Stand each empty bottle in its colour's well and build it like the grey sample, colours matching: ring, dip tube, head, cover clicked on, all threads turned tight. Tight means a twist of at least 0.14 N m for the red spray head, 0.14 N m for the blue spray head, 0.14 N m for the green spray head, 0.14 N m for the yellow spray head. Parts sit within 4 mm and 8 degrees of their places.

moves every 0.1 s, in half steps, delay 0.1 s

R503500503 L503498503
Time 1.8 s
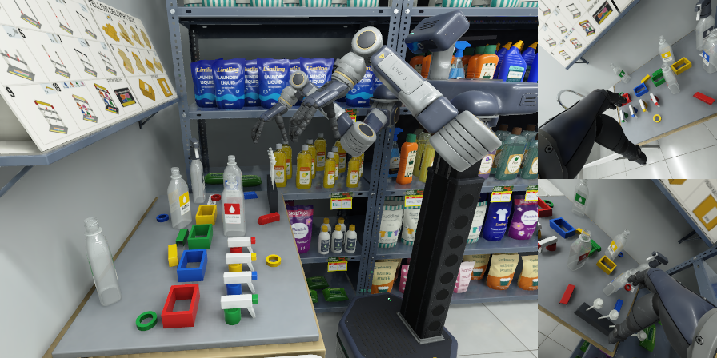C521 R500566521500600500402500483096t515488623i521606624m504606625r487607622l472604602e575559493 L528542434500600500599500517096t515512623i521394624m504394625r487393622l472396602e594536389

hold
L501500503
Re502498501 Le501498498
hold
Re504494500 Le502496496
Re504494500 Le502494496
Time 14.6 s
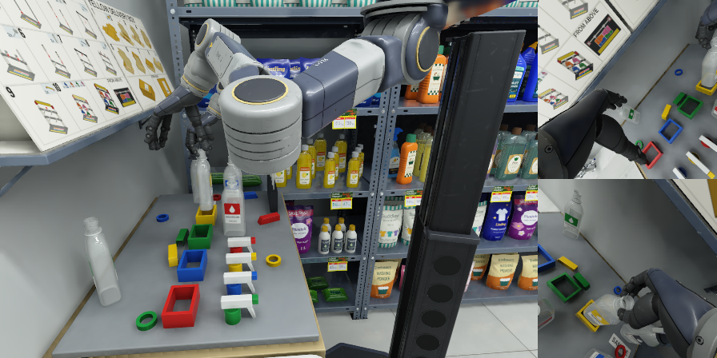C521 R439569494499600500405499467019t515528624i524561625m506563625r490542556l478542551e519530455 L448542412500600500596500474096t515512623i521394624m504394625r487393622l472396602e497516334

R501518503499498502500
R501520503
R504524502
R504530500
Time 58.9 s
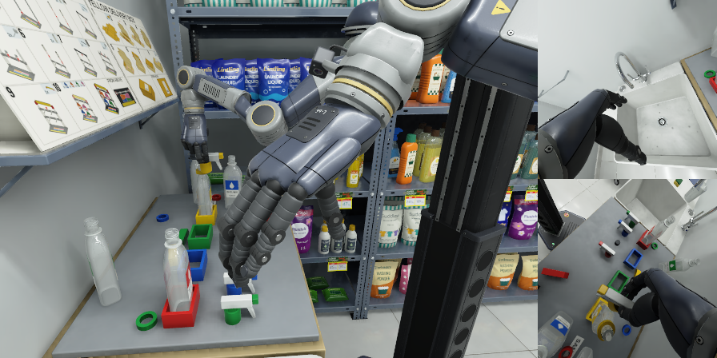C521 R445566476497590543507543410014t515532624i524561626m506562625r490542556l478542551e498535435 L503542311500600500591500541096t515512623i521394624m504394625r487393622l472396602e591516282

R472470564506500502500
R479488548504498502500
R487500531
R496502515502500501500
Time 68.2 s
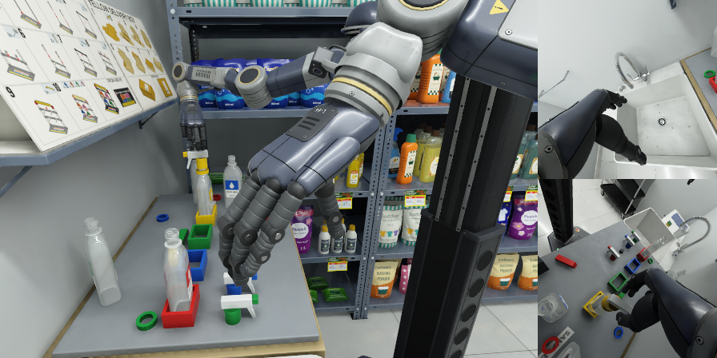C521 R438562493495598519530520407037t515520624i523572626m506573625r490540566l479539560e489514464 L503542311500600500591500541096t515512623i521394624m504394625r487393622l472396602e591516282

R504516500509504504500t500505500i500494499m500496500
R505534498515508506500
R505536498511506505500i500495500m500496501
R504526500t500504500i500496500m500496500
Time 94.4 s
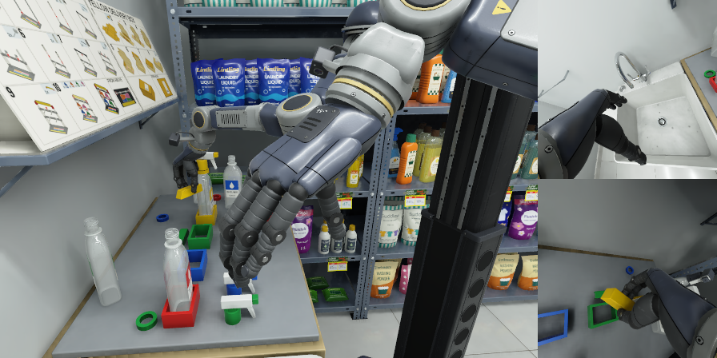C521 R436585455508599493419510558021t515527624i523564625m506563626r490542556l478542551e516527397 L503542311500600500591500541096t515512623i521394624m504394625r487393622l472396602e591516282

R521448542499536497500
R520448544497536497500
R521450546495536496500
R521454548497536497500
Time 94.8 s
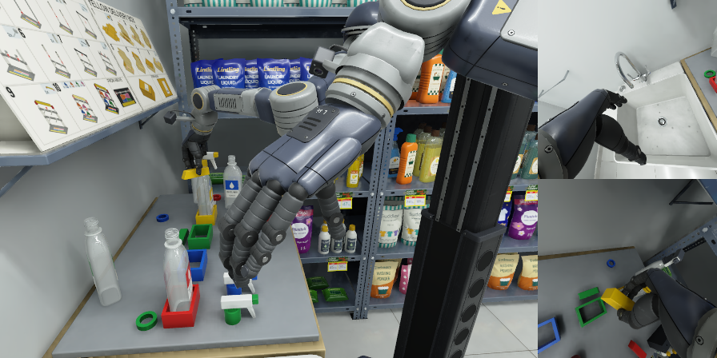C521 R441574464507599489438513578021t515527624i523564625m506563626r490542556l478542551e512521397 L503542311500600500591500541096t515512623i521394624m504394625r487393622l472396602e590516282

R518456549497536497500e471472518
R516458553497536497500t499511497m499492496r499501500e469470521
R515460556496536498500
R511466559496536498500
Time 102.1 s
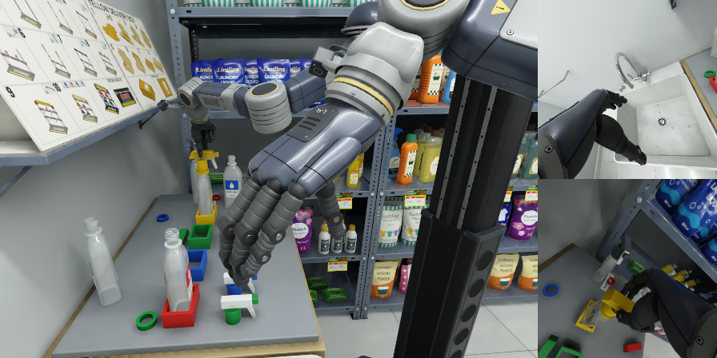C521 R439569494500600500495500600028t515523625i524567625m506566626r490543556l478542551e499522415 L503542311500600500591500541096t515512623i521394624m504394625r487393622l472396602e590516282

Rr500498506l501498506
Rr500500502l500500503
Rr500500502l500500503
R504496502t500498500i500502500m500502500r500500502l500500502
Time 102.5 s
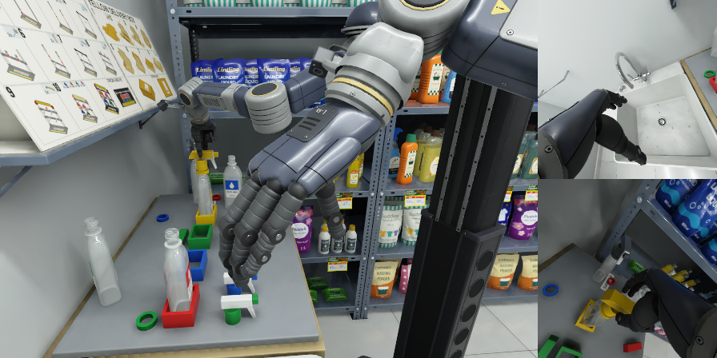C521 R439569494500600500495500600039t515519625i524573625m506574626r490541562l478540556e499522415 L503542311500600500591500541096t515512623i521394624m504394625r487393622l472396602e590516282

R504478502
R506460502500502500500i500502500r500500502
R523456517500508500500r500500502l501500501
R544464539500516500500e488480508
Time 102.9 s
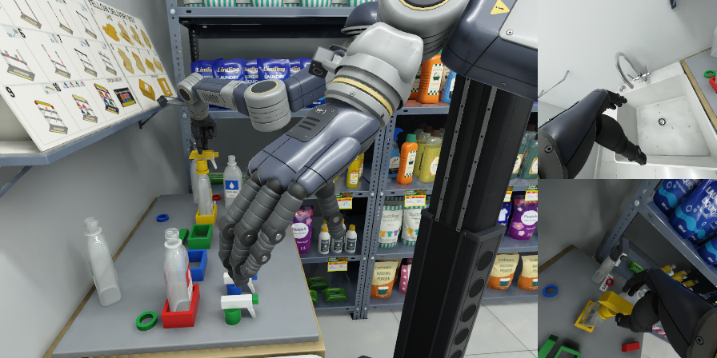C521 R439565494500600500496500600042t515518625i524575625m506576626r490541564l478540558e498520414 L503542311500600500591500541096t515512623i521394624m504394625r487393622l472396602e590516282

R554478562498524499500l501500501
R552492577498528499500r500500501
R553518579500528500500
R553542569500526500500
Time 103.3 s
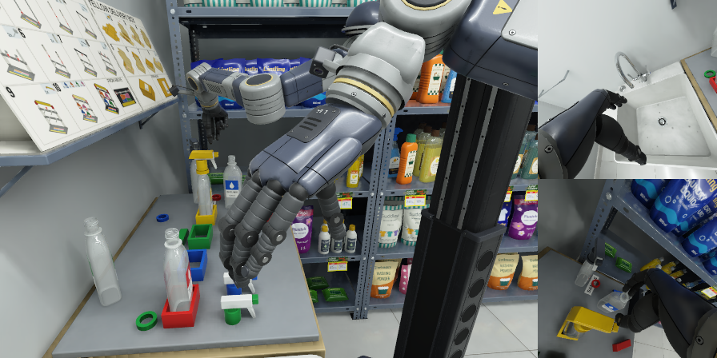C521 R449559506500600499512501599043t515518625i524576625m506576626r490541566l479539559e495517419 L503542311500600500591500541096t515512623i521394624m504394625r487393622l472396602e591516282

R547552553500524500500e497522533
R538550538502520501500e500522524
R529542523502516501500e501520518
R522532514500512500500
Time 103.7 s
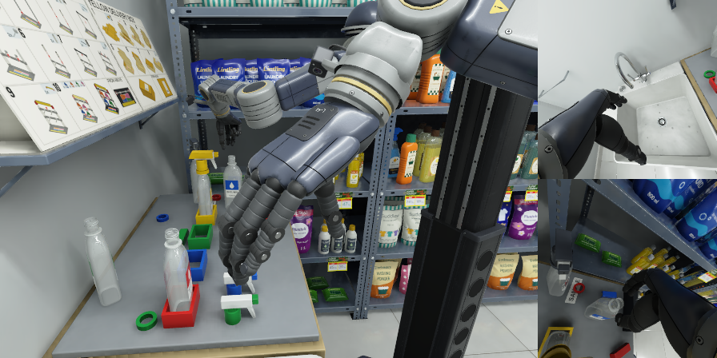C521 R459570519500600500530500595043t515518625i524576625m506576626r490541566l479539559e494522427 L502542311500600500591500541096t515512623i521394624m504394625r487393622l472396602e591516282

R512516507
R506506502500502500500
hold
hold
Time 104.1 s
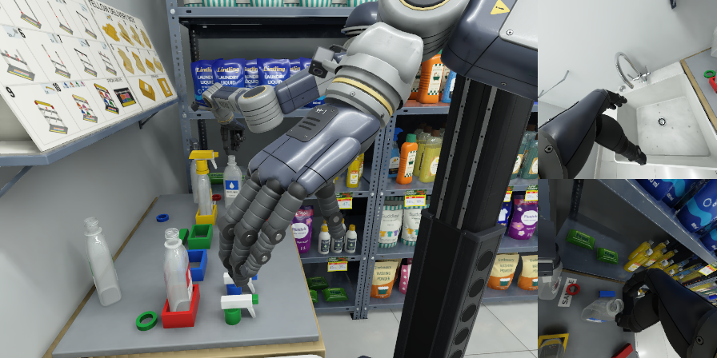C521 R461574520500600500535500594043t515518625i524576625m506576626r490541566l479539559e494524428 L503542311500600500591500541096t515512623i521394624m504394625r487393622l472396602e590516282

hold
hold
hold
R503498499
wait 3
R502520501t500506500i500495500m500494500
R504540502500502500500
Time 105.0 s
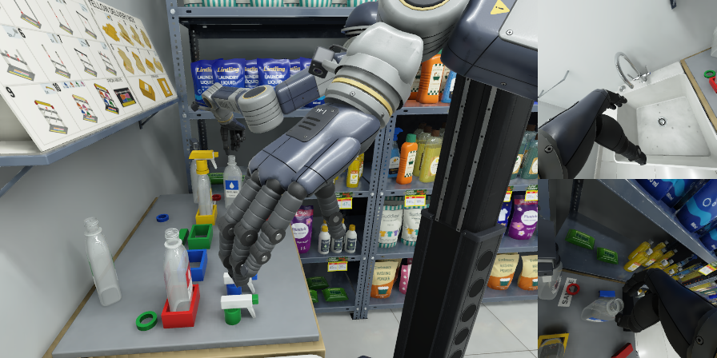C521 R461574520500600500535500594043t515518625i524576625m506576626r490541566l479539559e494524428 L503542311500600500591500541096t515512623i521394624m504394625r487393622l472396602e590516282

R504540502i500495500m500494500
R502530501t500505500i500495500m500494500
R502518501t500504500i500495500m500494500
R502508501t500505500i500495500m500494500
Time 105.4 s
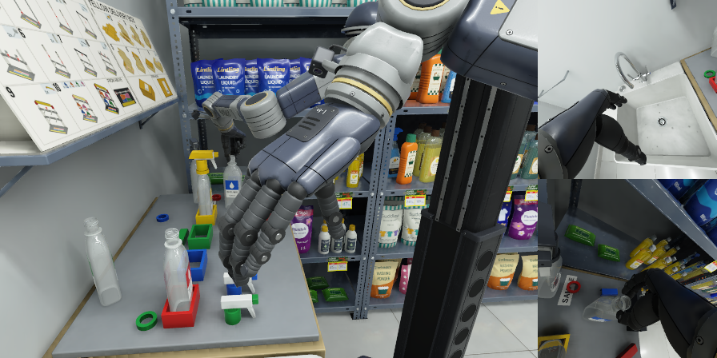C521 R461582520500600500536500593030t515524625i524569625m506568626r490541566l479539559e496528430 L503542311500600500591500541096t515512623i521394624m504394625r487393622l472396602e590516282

Rt500505500i500495500m500494500
Rt500502500i500495500m500496499
Rt500500499i500495500m500499499
Rt500504499i500499500m500497499
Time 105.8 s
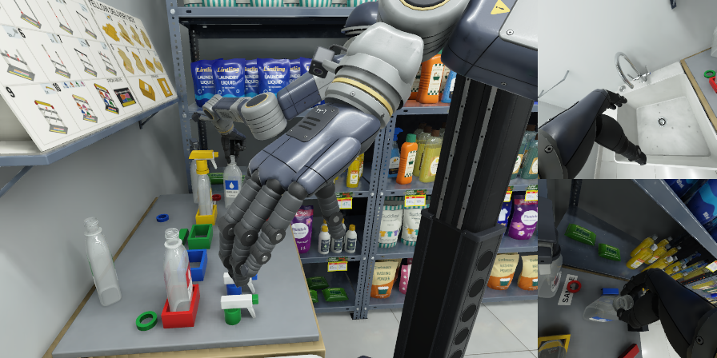C521 R461583520500600500536500593021t515527625i524564626m506563626r490541566l479539559e496529430 L503542311500600500591500541096t515512623i521394624m504394625r487393622l472396602e590516282

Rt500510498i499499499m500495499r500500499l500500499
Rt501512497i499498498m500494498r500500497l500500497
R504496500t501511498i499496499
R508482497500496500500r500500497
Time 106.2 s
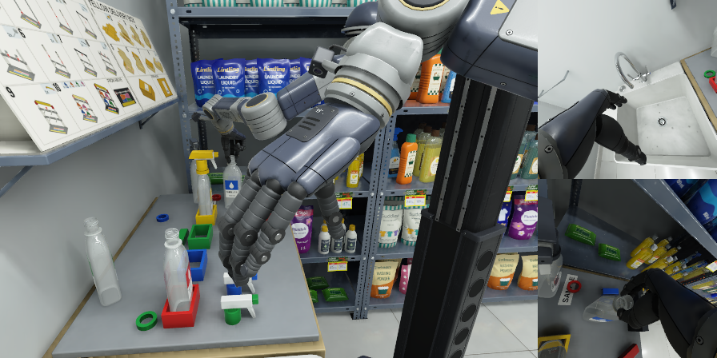C521 R461583520500600500536500593020t515528625i524563625m507563626r490541565l479540558e496529430 L503542311500600500591500541096t515512623i521394624m504394625r487393622l472396602e590516282

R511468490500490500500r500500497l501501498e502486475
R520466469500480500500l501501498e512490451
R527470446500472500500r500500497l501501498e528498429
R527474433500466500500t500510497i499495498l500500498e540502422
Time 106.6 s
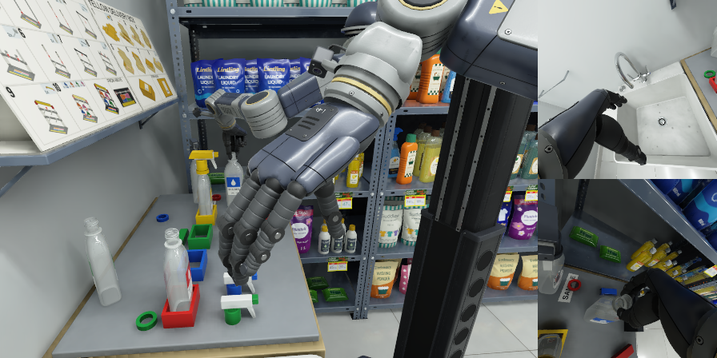C521 R463578517500600500528500596020t516528625i524564626m507562626r490540561l479540555e497527424 L502542311500600500591500541096t515512623i521394624m504394625r487393622l472396602e590516282

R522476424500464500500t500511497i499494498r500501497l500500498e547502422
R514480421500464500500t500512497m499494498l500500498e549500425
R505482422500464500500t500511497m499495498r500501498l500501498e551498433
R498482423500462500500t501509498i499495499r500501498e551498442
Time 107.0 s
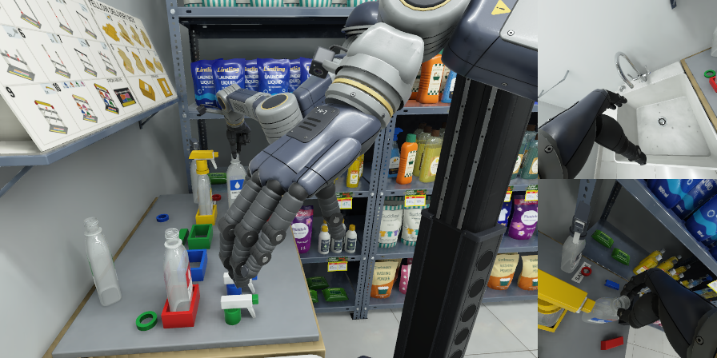C521 R467573501500600500502500600019t515528625i524564625m506562626r490541558l479541553e507527407 L503542311500600500591500541096t515512623i521394624m504394625r487393622l472396602e590516282

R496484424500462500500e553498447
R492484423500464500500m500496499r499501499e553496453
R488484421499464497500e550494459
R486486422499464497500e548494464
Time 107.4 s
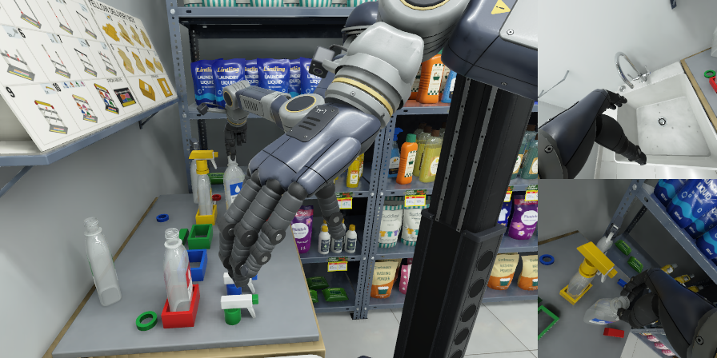C521 R466570484499600501474499597019t515528625i524564626m506562626r490542556l478541551e519527395 L503542311500600500591500541096t515512623i521394624m504394625r487393622l472396602e590516282

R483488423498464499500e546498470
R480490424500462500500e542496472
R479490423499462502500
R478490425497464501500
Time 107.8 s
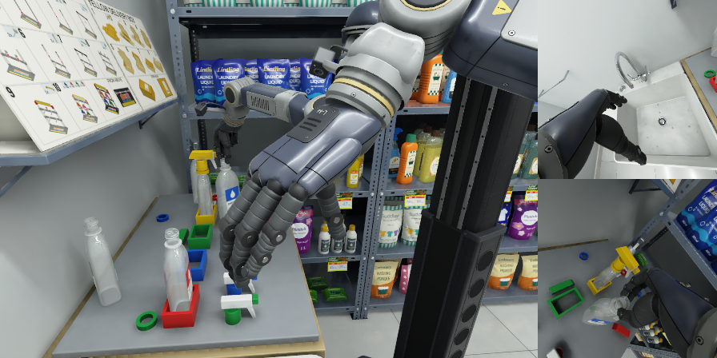C521 R462567466500600501448499585019t515528625i524564626m506562626r490542556l478542551e529526388 L503542311500600500591500541096t515512623i521394624m504394625r487393622l472396602e590516282

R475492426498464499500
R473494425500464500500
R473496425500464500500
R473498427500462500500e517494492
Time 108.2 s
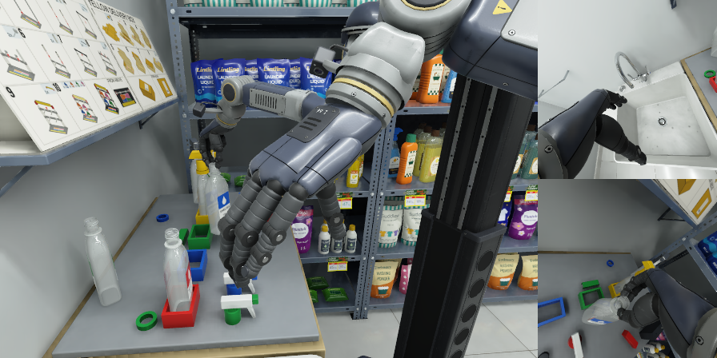C521 R456565449500600501426499568019t515528625i524564626m506562626r490542556l478542551e537526384 L503542311500600500591500541096t515512623i521394624m504394625r487393622l472396602e590516282

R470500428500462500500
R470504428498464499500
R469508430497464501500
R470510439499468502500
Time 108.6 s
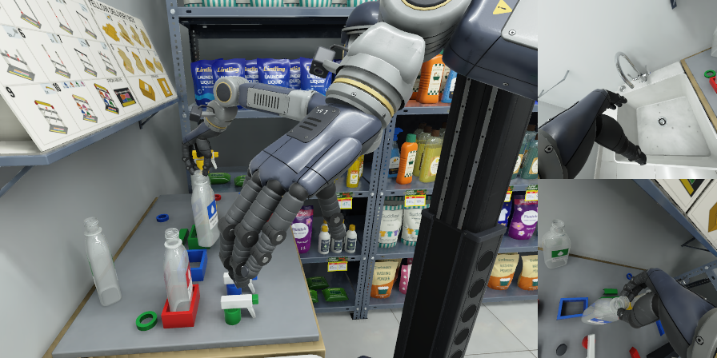C521 R450566432500600501410500544019t515528625i524564626m506562626r490542556l478542551e540525383 L503542311500600500591500541096t515512623i521394624m504394625r487393622l472396602e590516282

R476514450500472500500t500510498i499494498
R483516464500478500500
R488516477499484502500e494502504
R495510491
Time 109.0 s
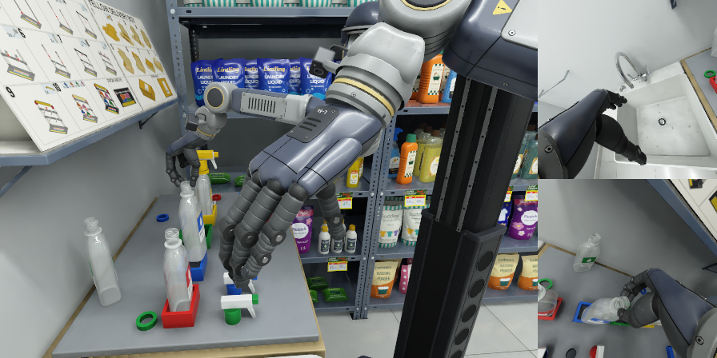C521 R444569420500600501403500524019t515528625i524563625m506562626r490542556l478542551e540527384 L503542311500600500591500541096t515512623i521394624m504394625r487393622l472396602e590516282

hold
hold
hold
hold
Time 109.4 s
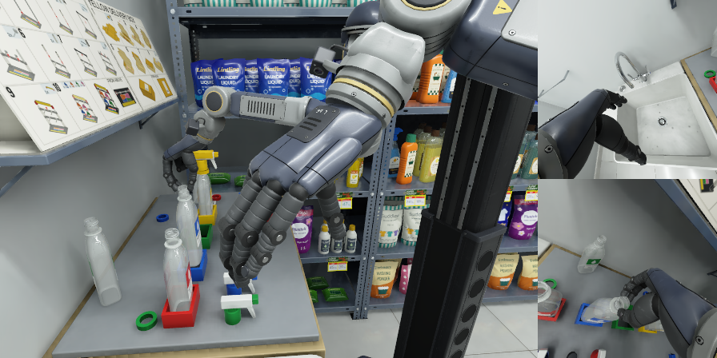C521 R443570419499600501402499521019t515528625i524563625m506562626r490542556l478542551e540527384 L503542311500600500591500541096t515512623i521394624m504394625r487393622l472396602e591516282

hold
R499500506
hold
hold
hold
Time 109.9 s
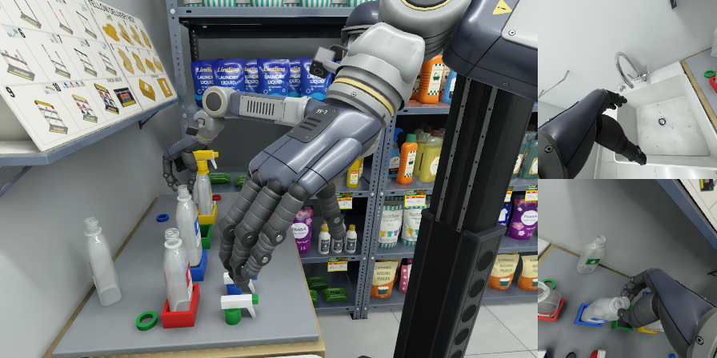C521 R443570419499600501402499521019t515528625i524563625m506562626r490542556l478542551e539527384 L503542311500600500591500541096t515512623i521394624m504394625r487393622l472396602e590516282

R505504504499500502500
R505510504500502504500
R505514504
R503518503
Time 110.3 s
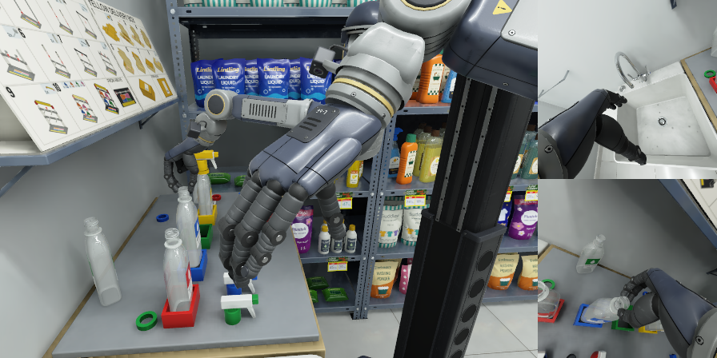C521 R443572419498600501402497522019t515528625i524563625m506562626r490542556l478542551e541528384 L503542311500600500591500541096t515512623i521394624m504394625r487393622l472396602e590516282

R501526503
R501532503
R501532503
R501530503
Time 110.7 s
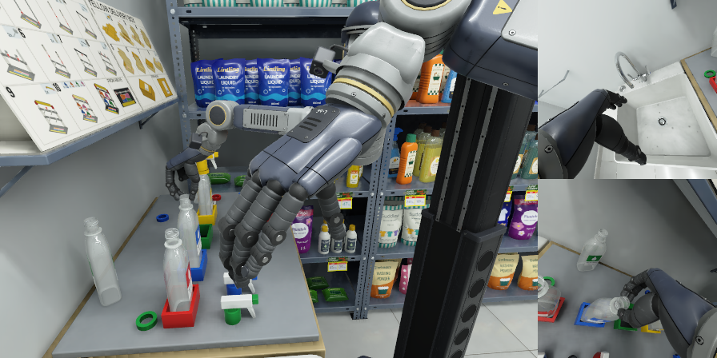C521 R443578420498600501402497522019t515528625i524563625m506562626r490542556l478542551e542531385 L503542311500600500591500541096t515512623i521394624m504394625r487393622l472396602e590516282

R504526502
R504518502
R503518503m501496498r500501500
Rt502512497i499494498m501495498
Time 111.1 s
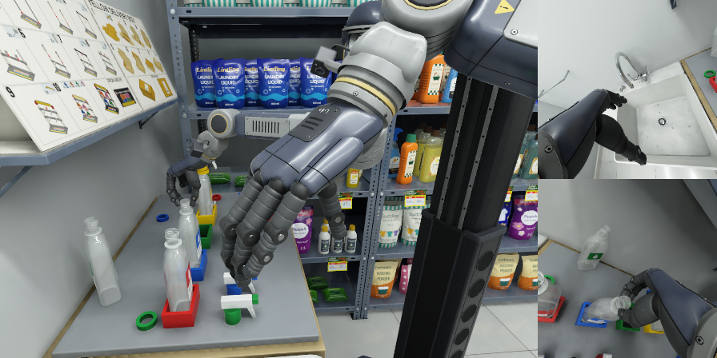C521 R443582419497600501402496522019t514528625i524563625m506562626r490542556l478542551e542534387 L503542311500600500591500541096t515512623i521394624m504394625r487393622l472396602e590516282

Rt502513496i499493498
hold
R504506502
R506488502e497488492
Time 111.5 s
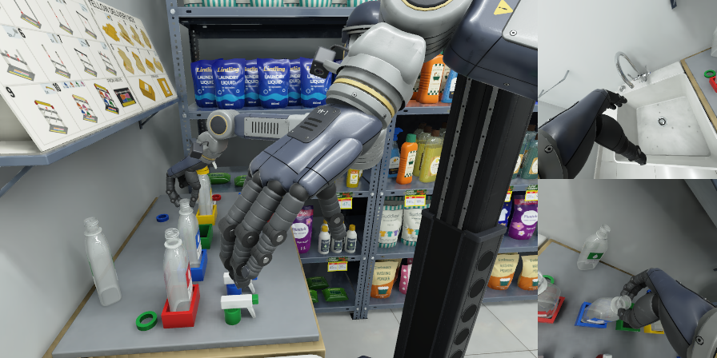C521 R443582420497600501402497522019t515528624i524563625m507562625r490543556l478542551e542534387 L503542311500600500591500541096t515512623i521394624m504394625r487393622l472396602e590516282

R504470502e494478489
R501454503t501511498i498494499m499496499r500500499
R501452503t501509498
R503462503499498497500i499494498m500496499
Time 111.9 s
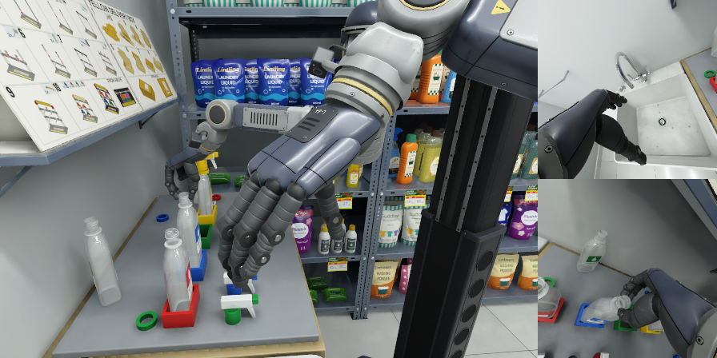C521 R443575419497600501402497522019t515528624i524563626m506562626r490543556l478542551e542530385 L502542311500600500591500541096t515512623i521394624m504394625r487393622l472396602e590516282

R499470502498496495500t501510498
R499484502t501512497i499493498m500495498
Rt501513497
Rt501511497i499494498
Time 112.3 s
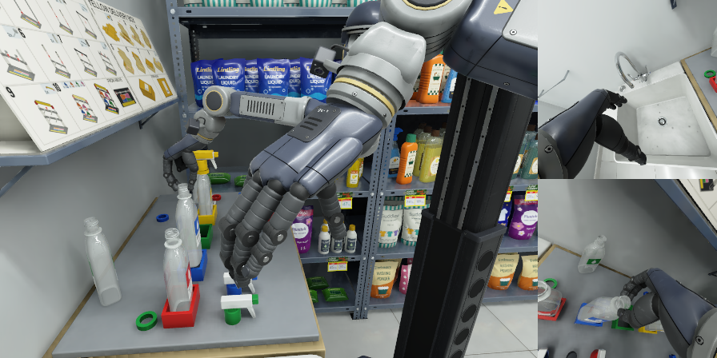C521 R443570419500600500402500520019t515528625i524563625m506562626r490543556l478542551e539527384 L503542311500600500591500541096t515512623i521394624m504394625r487393622l472396602e591516282

Rt501509498i499495498m500497499
hold
R502500505498500504500
R503502508499500508500
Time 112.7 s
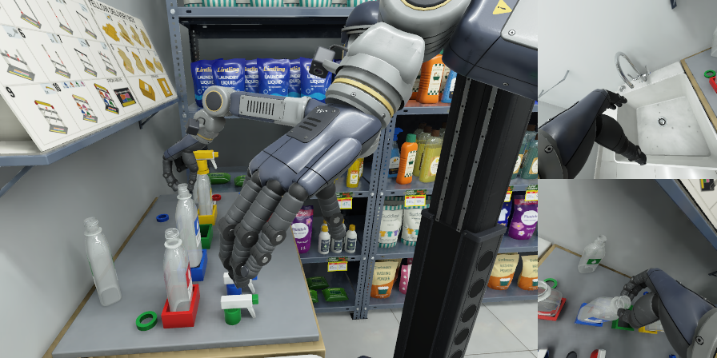C521 R443570419499600500402499520019t515528625i524563625m506562626r490543556l478542551e539527384 L503542311500600500591500541096t515512623i521394624m504394625r487393622l472396602e590516282

R504508506
R502516505
R501526503
R501534503e502510505
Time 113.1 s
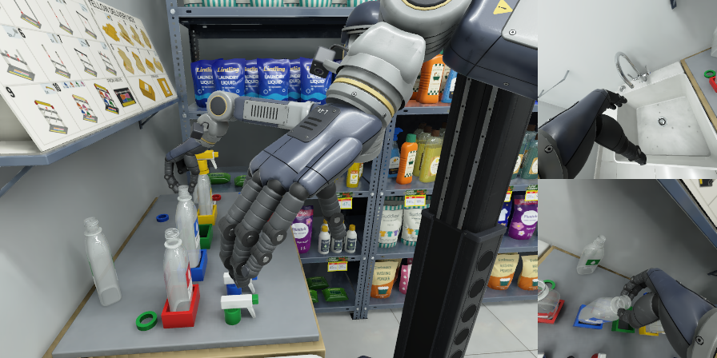C521 R443572420496600500402496520019t515528625i524563625m506562626r490543556l478542551e541529385 L503542311500600500591500541096t515512623i521394624m504394625r487393622l472396602e590516282

R502540501t502510498i499494499m500495499e505512504
R502540501t502511497m500494498e504516506
R505540498t502513497e503516508
R504544495t502513497m500493498e503514508
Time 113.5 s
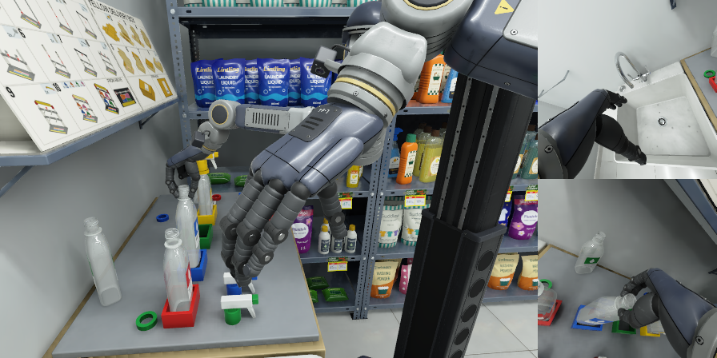C521 R443576421494600501402494521019t514529624i524563625m506563625r490543556l478542551e541531386 L503542311500600500591500541096t515512623i521394624m504394625r487393622l472396602e590516282

R503544493498498495500t502512497e504512506
hold
hold
hold
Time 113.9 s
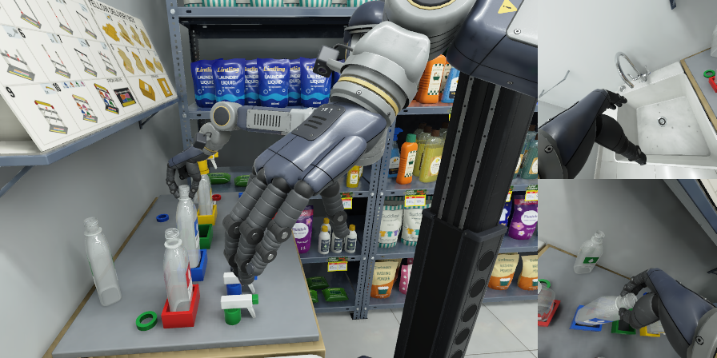C521 R443577422493600501402493521019t513530624i524563625m506564625r490543556l478542551e541532386 L504542311500600500591500541096t515512623i521394624m504394625r487393622l472396602e590516282

R505522489
R505504489
R502488494
R503474497
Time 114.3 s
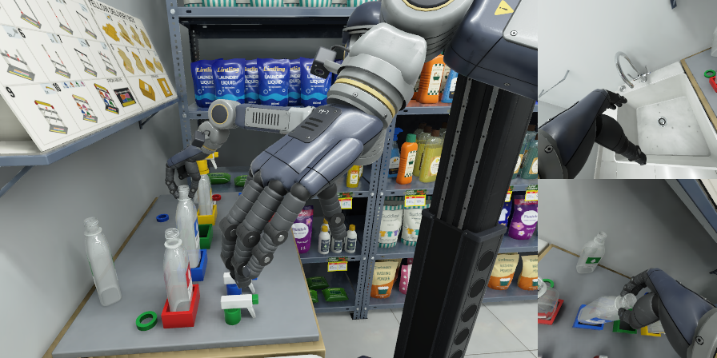C521 R443576420495600500402495520019t514529624i524563625m506563625r490543556l478542551e541531386 L503542311500600500591500541096t515512623i521394624m504394625r487393622l472396602e590517282

R504468500500500496500i499495498
R504470500499500493500t500513497
R503482503501502494500
hold
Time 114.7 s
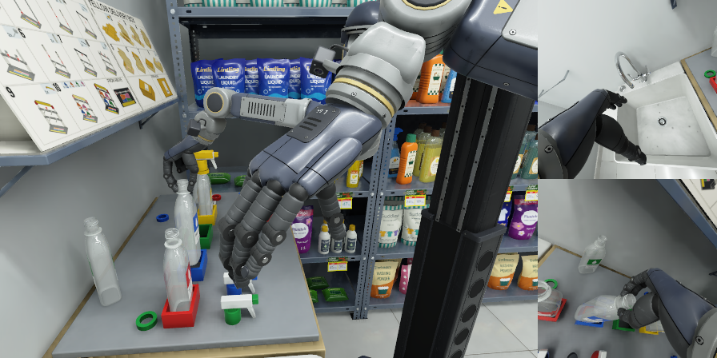C521 R443570419499600500402499520019t515529624i524563625m506562626r490543556l478542551e540528384 L503542311500600500591500541096t515512623i521394624m504394625r487393622l472396602e591516282

R499502502500500500500
hold
hold
R506500501514496504500e516506498
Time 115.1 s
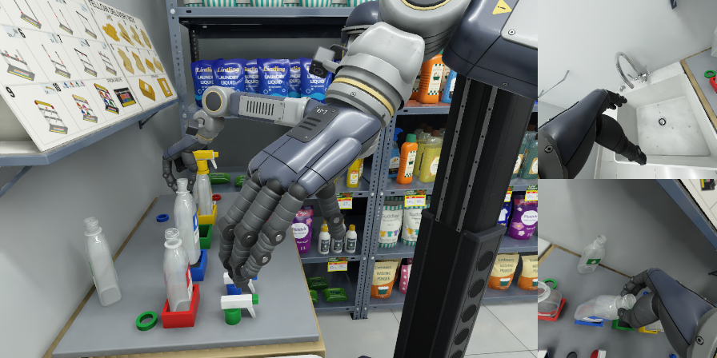C521 R443570419500600500402500520019t515529624i524563625m506563626r490543556l478542551e539527384 L503542311500600500591500541096t515512623i521394624m504394625r487393622l472396602e590516282

R510500498525492507500
R507508499517494505500
R504516502506498502500
R501526503
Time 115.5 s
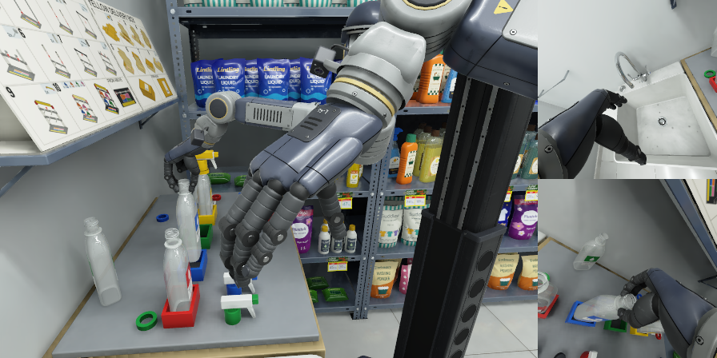C521 R444572419496599512402494516019t515529624i524563625m506563626r490543556l478542551e544530384 L503542311500600500591500541096t515512623i521394624m504394625r487393622l472396602e590516282

R499532502
R501534503t499512497i499495499m500492497
R501530503
R503524503
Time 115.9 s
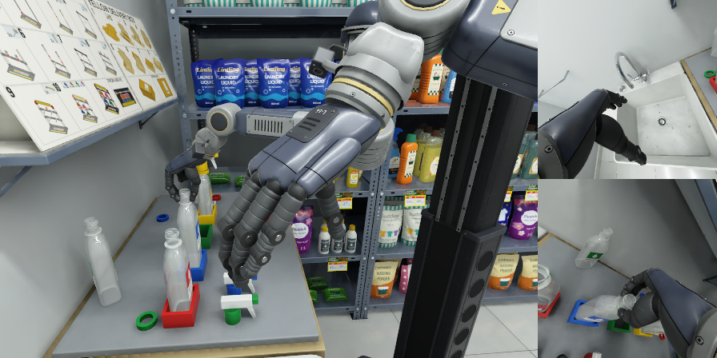C521 R444579419496599512401494516019t515529624i524563625m506562626r490543556l478542551e545534386 L503542311500600500591500541096t515512623i521394624m504394625r487393622l472396602e590516282

R503518503
R501510503
hold
hold
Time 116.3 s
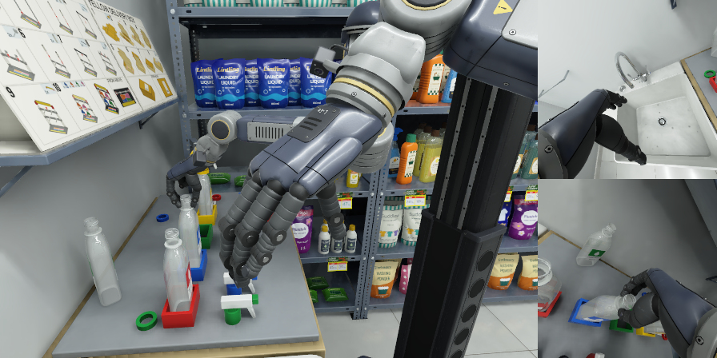C521 R444582419496599512402494516019t514528624i524563625m506562626r490543556l478542551e546536387 L503542311500600500591500541096t515512623i521394624m504394625r487393622l472396602e590516282

hold
Rt500507498i500498499m500496498
R503496503t501500500i500500501m500499500
Rt500498500i500502500m500501500
Rt500497500i500503500m500503500
Rt499497500i500504500m500504500
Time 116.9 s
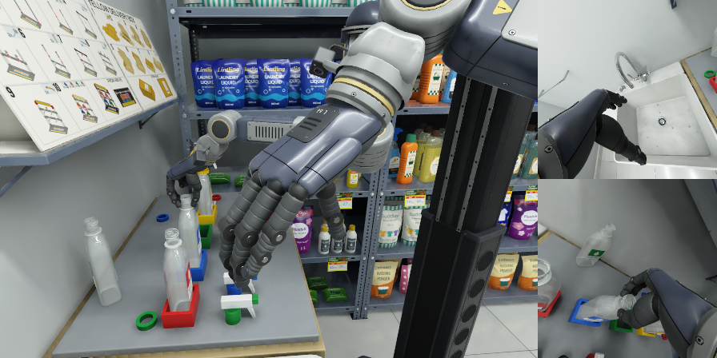C521 R444582419496599512402494516022t515526625i524564626m506563626r490543556l478542551e546536387 L503542311500600500591500541096t515512623i521394624m504394625r487393622l472396602e590516282

Rt500494500i500508500m500509500r500499502l500499502
Rt500493500i500509500m500510500r500497503l500499504
Rt501495500r500498506l500499503
Rr500499504l501499505
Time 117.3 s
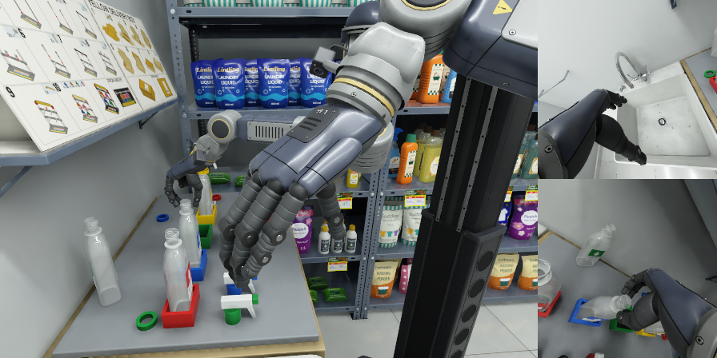C521 R444582419496599512402494516036t514521625i524572626m506572626r490541558l478541553e546536387 L503542311500600500591500541096t515512623i521394624m504394625r487393622l472396602e590516282

Rl501499504
R501496503r500500502l501499504
R501480503r500500502l500500502
R501462503r500500502e492478488
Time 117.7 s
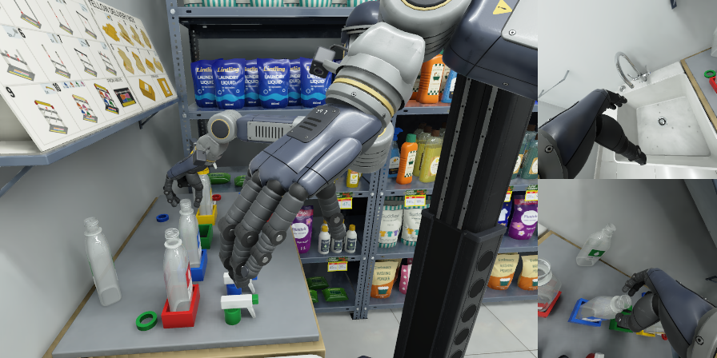C521 R444581419496599512402494516042t515518625i524575626m506575626r490540562l479539558e546536387 L503542311500600500591500541096t515512623i521394624m504394625r487393622l472396602e590516282

R503456503r500500502
R503462503r500500502
R501478503r500500502
R501492503
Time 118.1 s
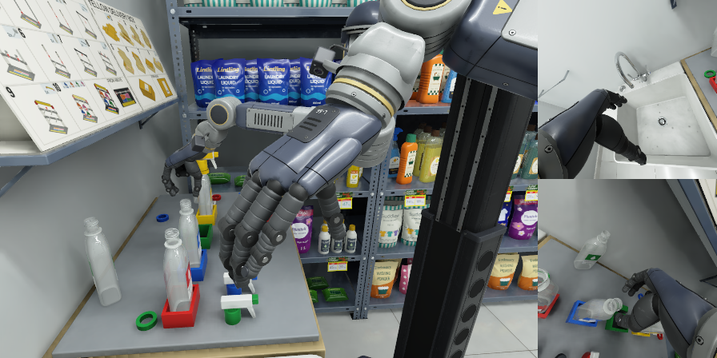C521 R444573419496599512402494516042t515518625i524575626m506575626r490540565l478539559e544532385 L503542311500600500591500541096t515512623i521394624m504394625r487393622l472396602e590516282

hold
hold
R500500504
R499500513
R495500526501502503500e489514510
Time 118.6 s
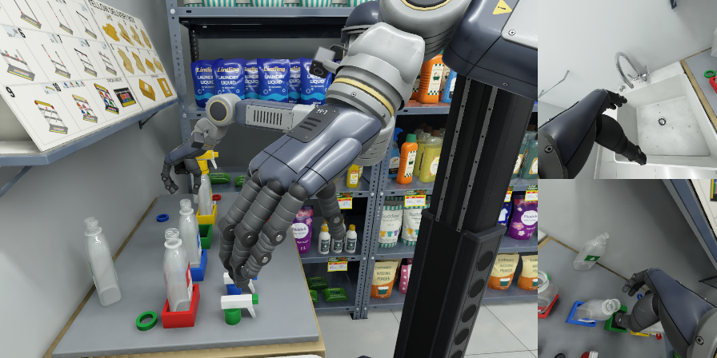C521 R443572419496599512402494516042t515518625i524575626m506575626r490540566l478539559e544531385 L503542311500600500591500541096t515512623i521394624m504394625r487393622l472396602e590516282

R491500542502504505500e484528522
R486500557502504505500e478536530
R485500570501502507500e474544541
R486500579501502507500e473552552
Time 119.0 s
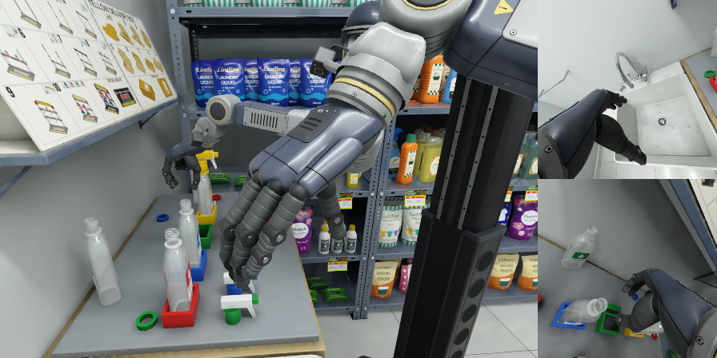C521 R441572429493599514402491519042t515518625i524575626m506575626r490540566l478539559e541536389 L503542310500600500591500541096t515512623i521394624m504394625r487393622l472396602e590516282

R489502587503500508500e476558561
R495504592505498509500e483562571
R502506590503494508500e490564579
R511510585504492506500e498562586
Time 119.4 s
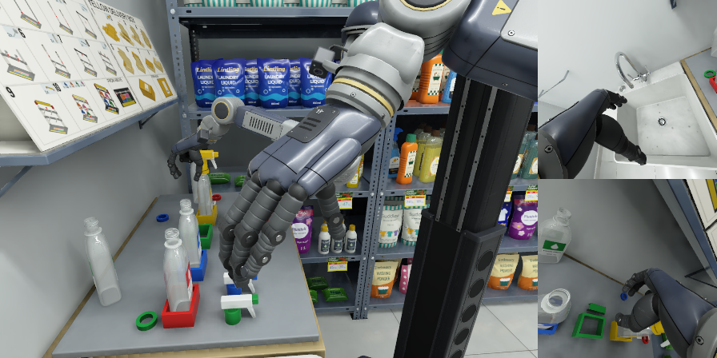C521 R438573447488598517403485517042t515518625i524575626m506575626r490540566l478539559e537549402 L503542311500600500591500541096t515512623i521394624m504394625r487393622l472396602e591516282

R522518579506488502500e511558590
R533524571504484500500e522552590
R542532559502482496500e534546589
R552538546499480493500e544538584
